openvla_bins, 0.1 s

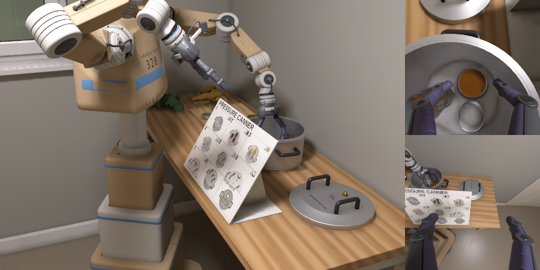R 31 -145 1159, 64 62 46, 34 31 -89, 126, tips 0 -74 146, 0 74 147. L 269 20 1687, 11 99 9, -94 13 -32, 78, tips 0 48 146, 0 -47 147. Base. Camera 801, 1 -91 -40

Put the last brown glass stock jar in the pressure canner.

128 128 128 128 128 128 255 128 128 128 128 128 128 126 118 127 128 126 127 158 128 128 128 128 128 128 128 128 128
